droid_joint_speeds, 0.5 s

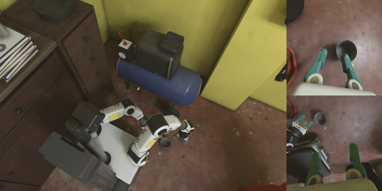R joints 17 21 -19 123 2 44 -37, 308 -371 396, -17 0 -99, 0 -100 0, 72. L joints -31 87 21 83 -1 -24 -26, 363 -217 124, 31 -55 -78, -81 -57 8, 36. Torso joints 128. Camera -141 -321 1722, 42 23 -88, 48 -88 0

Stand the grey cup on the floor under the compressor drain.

[0.00, -0.03, 0.00, 0.00, -0.01, 0.03, 0.01, 0.00, 0.00, -0.04, 0.00, 0.03, 0.01, 0.00, 0.00, 0.50, -0.049]
